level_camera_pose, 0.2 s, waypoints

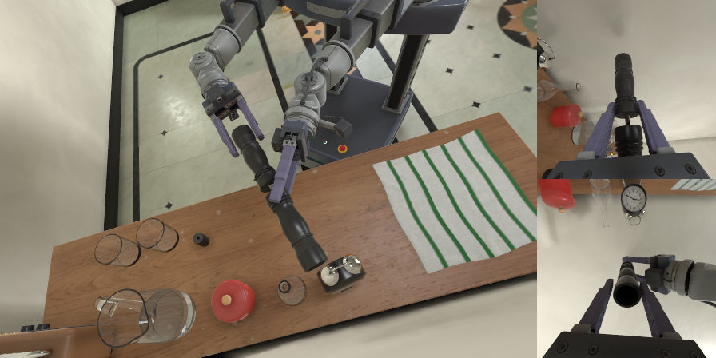R -130 428 287, 44 0 -90, 88 -18 43, 48. L -67 427 164, -28 0 -96, -1 -100 0, 40. Camera 723, -18 89 43, 98 20 0
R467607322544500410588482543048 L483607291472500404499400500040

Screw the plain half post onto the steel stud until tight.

R467607322544500410589515544008 L483607291472500404499400500030
